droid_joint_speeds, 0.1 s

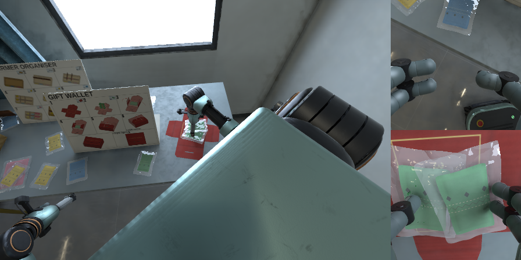R joints 4 18 88 18 -92 51, 439 -349 799, 0 -1 -100, 63 -78 0, 80, tips 0 -50 146, 12 48 146, -12 47 147. L joints -13 15 124 17 -75 87, 468 253 934, 56 -12 -82, -21 -98 0, 40, tips 0 29 130, 12 -28 131, -12 -28 131. Torso joints 803. Base. Camera 102 -45 1548, 37 -34 -87, -68 -74 0

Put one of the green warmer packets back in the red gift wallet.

[0.00, 0.00, 0.00, 0.00, 0.00, 0.00, 0.37, 0.000, 0.012, 0.000, 0.000, 0.000, 0.000, 0.000, 0.000, 0.000, 0.00, 0.00, 0.00, 0.00, 0.00, 0.00, 0.68, 0.000, 0.000, 0.000, 0.000, 0.000, 0.000, 0.000, 0.000, 0.000, 0.000, 0.000, 0.000, 0.00]
